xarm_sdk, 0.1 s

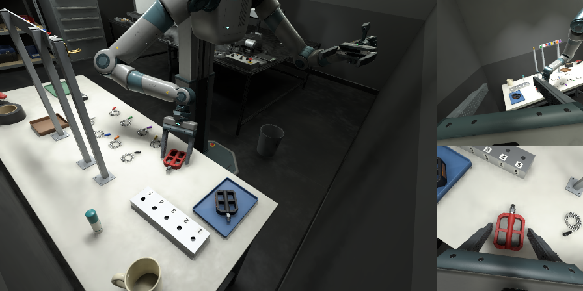R 263 -517 16, 17 -38 -91, -91 -41 0, 98. L 621 -6 434, -17 -98 -8, -98 17 -11, 128. Camera 765 -942 642, -43 64 -64, 77 63 10
right.set_servo_cartesian([263.5, -517.0, 16.2, -179.7, -24.7, -66.2])
right.set_gripper_position(654)
left.set_servo_cartesian([621.2, -6.2, 434.2, -126.1, -82.2, -153.7])
left.set_gripper_position(850)

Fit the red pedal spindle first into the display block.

right.set_servo_cartesian([263.6, -517.2, 16.3, -179.7, -24.7, -66.2])
right.set_gripper_position(388)
left.set_servo_cartesian([621.4, -6.1, 434.1, -125.5, -82.2, -154.3])
